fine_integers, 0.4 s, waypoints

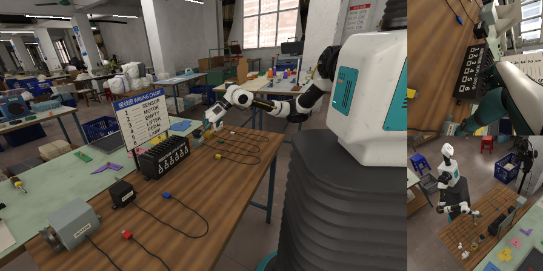R 482 -351 172, 41 -32 -85, 61 79 0, 72, tips 15 -12 123, 15 106 124, 6 43 74, -10 40 66, -21 39 60. Base. Camera 331 511 563, 19 -88 -43, -98 -17 -9
48174,-35127,17243,8374,24732,-2362,7173,1511,-1229,12299,1527,10557,12374,601,4331,7402,-970,3979,6603,-2119,3931,5958,0,0,0

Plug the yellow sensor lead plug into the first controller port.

46130,-34785,12429,6665,24745,-1952,4522,1524,565,12484,1531,8610,12569,604,4330,7391,-973,3980,6588,-2102,3938,5960,-18,-11,1
